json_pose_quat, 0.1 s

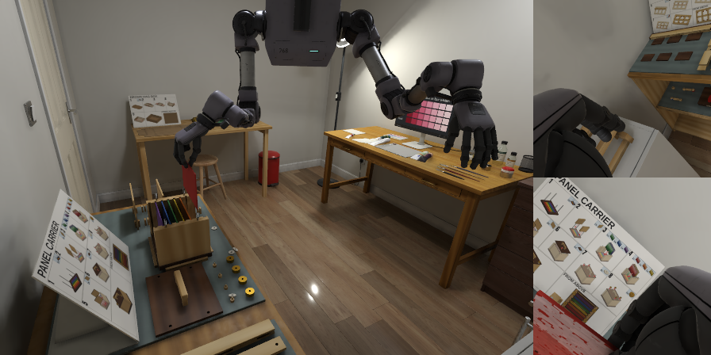R 481 -348 325, 2 -10 -100, 60 -80 9, 0, tips 15 40 124, 21 54 125, 5 53 125, -12 42 56, -28 40 51. L 593 425 435, 0 0 -100, -100 0 0, 96, tips 15 12 123, 26 -105 124, 5 -106 125, -16 -106 122, -40 -102 103. Base. Camera 1364 -2 669, -92 -8 -39, -10 99 2
{"right": {"position": [0.481, -0.348, 0.325], "rotation": [0.049, 0.948, 0.315, -0.008], "gripper": 0.000, "thumb": [0.015, 0.040, 0.124], "index": [0.021, 0.054, 0.125], "middle": [0.005, 0.053, 0.125], "ring": [-0.012, 0.042, 0.056], "little": [-0.028, 0.040, 0.051]}, "left": {"position": [0.593, 0.425, 0.435], "rotation": [0.001, -0.707, 0.707, 0.000], "gripper": 0.096, "thumb": [0.015, 0.012, 0.123], "index": [0.026, -0.105, 0.124], "middle": [0.005, -0.106, 0.125], "ring": [-0.016, -0.106, 0.122], "little": [-0.040, -0.102, 0.103]}, "base": [0.000, 0.000, 0.000]}

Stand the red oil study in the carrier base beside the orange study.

{"right": {"position": [0.481, -0.348, 0.308], "rotation": [0.049, 0.948, 0.316, -0.006], "thumb": [0.018, 0.060, 0.115], "index": [0.020, 0.042, 0.120], "middle": [0.005, 0.045, 0.120], "ring": [-0.011, 0.041, 0.057], "little": [-0.027, 0.040, 0.051]}, "left": {"position": [0.592, 0.425, 0.435], "rotation": [0.000, -0.707, 0.707, 0.000]}}
